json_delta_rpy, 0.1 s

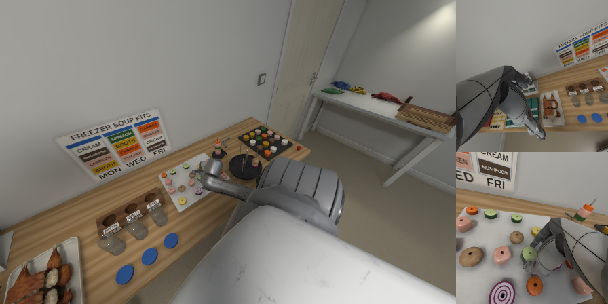R 518 -469 41, 22 19 -96, 66 -75 0, 20, tips 14 25 134, 16 75 135, 7 47 75, -11 44 67. L 474 118 635, 0 0 -100, -100 0 0, 104, tips 9 10 133, 25 -112 135, 6 -113 135, -11 -113 131. Base. Head -59 43. Camera 97 -72 764, 37 -63 -68, -86 -51 0

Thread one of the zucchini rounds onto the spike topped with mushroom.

{"right": {"position": {"x": -8.0, "y": -7.9, "z": 16.5}, "grip": 0.05, "middle": {"middle_x": 0.0, "middle_y": 0.1, "middle_z": -1.3}, "ring": {"ring_x": 0.0, "ring_y": 0.0, "ring_z": -1.6}}}
